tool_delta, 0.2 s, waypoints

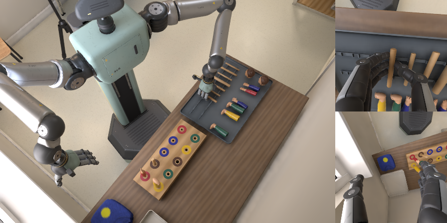R -403 992 250, 0 100 0, 77 0 64, 126, tips 0 -75 145, 23 74 147, 0 74 147, -23 74 147. L 135 1428 797, -2 100 -6, 61 6 79, 8, tips 0 14 145, 23 -10 146, 0 -11 147, -23 -12 146. Base. Camera 1454, -6 90 44, 100 6 0

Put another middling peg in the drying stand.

R500500500i500500500m500500500r500500500 L499500488500500500492t500487495i500507498m500507497r500505498 B500500500
